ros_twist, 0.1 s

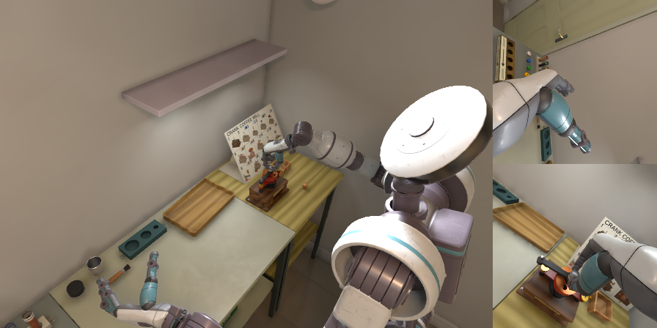R 666 -314 994, 1 1 -100, 99 16 1, 8, tips 21 37 153, 23 77 155, 9 54 89. L 540 543 1252, 88 -47 11, -47 -80 36, 119, tips 21 14 152, 30 -130 154, 6 -130 154. Base. Camera 38 754 2001, 46 -63 -63, -79 -62 4

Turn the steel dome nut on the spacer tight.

right_twist: {linear: {x: 0.000, y: 0.000, z: 0.000}, angular: {x: -0.07, y: 0.03, z: -0.66}}
right_gripper: {position: 0.000}
right_thumb: {thumb_x: -0.002, thumb_y: -0.016, thumb_z: 0.002}
right_index: {index_x: -0.002, index_y: 0.010, index_z: 0.000}
right_middle: {middle_x: 0.000, middle_y: 0.000, middle_z: 0.000}
left_twist: {linear: {x: 0.000, y: 0.000, z: 0.000}, angular: {x: 0.00, y: 0.00, z: 0.00}}
left_gripper: {position: 0.119}
left_thumb: {thumb_x: 0.000, thumb_y: 0.000, thumb_z: 0.000}
left_index: {index_x: 0.000, index_y: 0.000, index_z: 0.000}
left_middle: {middle_x: 0.000, middle_y: 0.000, middle_z: 0.000}
cmd_vel: {linear: {x: 0.000, y: 0.000}, angular: {z: 0.00}}
